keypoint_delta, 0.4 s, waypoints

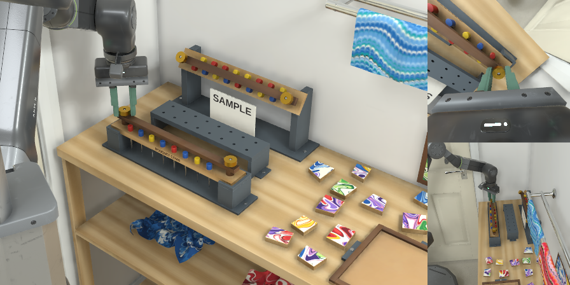R -193 843 1337, 0 100 -1, -99 0 -10, 26. Camera 944, 0 57 82, 100 -1 0

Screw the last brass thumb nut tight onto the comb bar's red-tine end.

R501500500515500502485500499
